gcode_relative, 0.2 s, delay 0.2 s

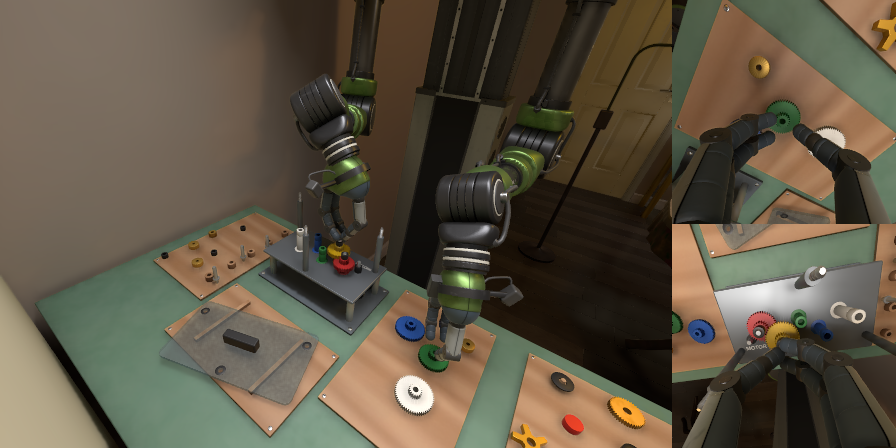R 440 -5 130, 0 0 -100, -7 -100 0, 0, tips 0 -8 145, 12 4 145, -12 2 145. L 485 231 48, -1 0 -100, 87 49 -1, 18, tips 0 18 145, 12 -16 146, -12 -16 146. Base. Camera 853 271 459, -69 -49 -53, -61 79 6

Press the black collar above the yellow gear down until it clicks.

T1 G91 G1 X-1.1 Y-0.1 Z0.4
T2 G91 G1 X-0.5 Y-0.1 Z0.3 A0.0 B0.0 C0.0 S17.7
